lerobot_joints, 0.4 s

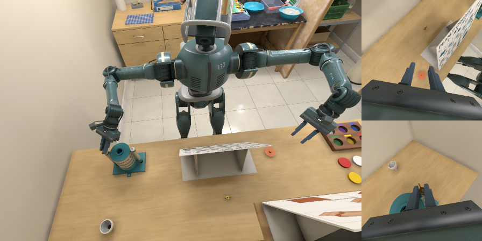R joints 119 111 -117 123 -136 69 57, 380 -564 215, 56 -45 -70, -62 -79 2, 14. L joints 130 68 -121 94 -56 74 -41, 484 323 320, 22 -43 -87, -88 -47 1, 34. Torso joints 414. Base. Camera 783 -173 983, -56 1 -83, 10 99 -6
{"right_j1.pos": 119.0, "right_j2.pos": 111.5, "right_j3.pos": -117.2, "right_j4.pos": 123.5, "right_j5.pos": -136.2, "right_j6.pos": 69.0, "right_j7.pos": 57.0, "right_grip.pos": 13, "left_j1.pos": 130.2, "left_j2.pos": 68.2, "left_j3.pos": -121.0, "left_j4.pos": 94.2, "left_j5.pos": -56.4, "left_j6.pos": 73.8, "left_j7.pos": -40.7, "left_grip.pos": 31, "t1.pos": 414.0, "forward.pos": 0.0, "left.pos": 0.0, "turn_left.pos": 0.0}

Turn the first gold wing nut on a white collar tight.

{"right_j1.pos": 119.0, "right_j2.pos": 111.5, "right_j3.pos": -117.2, "right_j4.pos": 123.5, "right_j5.pos": -136.2, "right_j6.pos": 69.0, "right_j7.pos": 57.0, "right_grip.pos": 36, "left_j1.pos": 130.2, "left_j2.pos": 68.3, "left_j3.pos": -121.0, "left_j4.pos": 94.2, "left_j5.pos": -56.4, "left_j6.pos": 73.8, "left_j7.pos": -40.7, "left_grip.pos": 31, "t1.pos": 414.0, "forward.pos": 0.0, "left.pos": 0.0, "turn_left.pos": 0.0}
